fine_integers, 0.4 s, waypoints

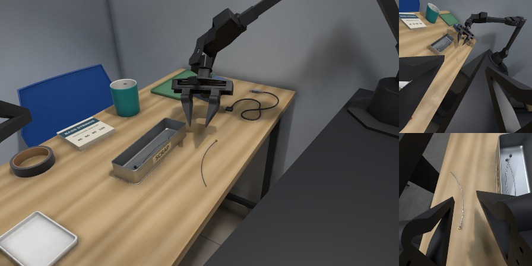R 416 -143 78, -37 61 -70, 87 48 -4, 36. L 303 246 293, 26 -90 -36, -82 -40 41, 66. Camera 44 279 415, 55 -63 -55, -76 -65 -1
41574,-14335,7823,-12331,-20510,-4728,3626,30305,24588,29327,18775,-8376,9038,6600

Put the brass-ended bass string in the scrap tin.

40132,-15892,6664,-11381,-20706,-4678,3626,30313,24592,29306,18781,-8374,9038,6600
